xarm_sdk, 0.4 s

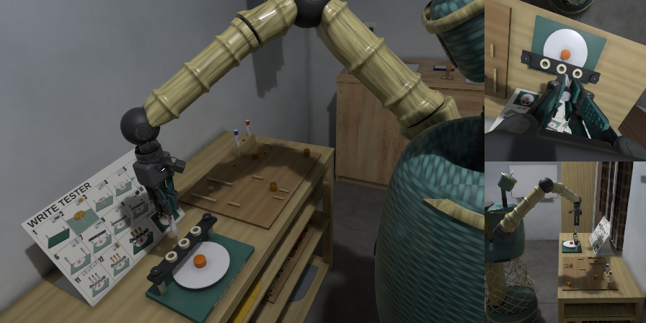R 702 151 258, 0 0 -100, -1 100 0, 12. Base. Camera 105 595 794, 51 -68 -53, -84 -52 -13
arm.set_servo_cartesian([702.0, 151.0, 258.4, -179.9, -0.1, -179.4])
arm.set_gripper_position(89)
base.move(0.0, 0.0, 0.0)

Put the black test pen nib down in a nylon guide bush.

arm.set_servo_cartesian([694.6, 188.9, 246.1, -180.2, 0.0, -179.4])
arm.set_gripper_position(0)
